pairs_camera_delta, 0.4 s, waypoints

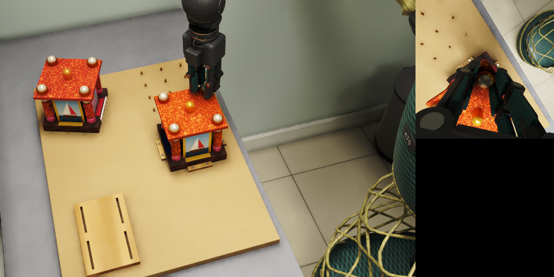R -7 -127 1308, 1 65 76, 82 43 -37, 28. Camera 1077, 0 -65 -76

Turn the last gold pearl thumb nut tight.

position x=+0 y=+1 z=+0 rotation rx=-0.1 ry=+17.0 rz=+19.9 grip=-13
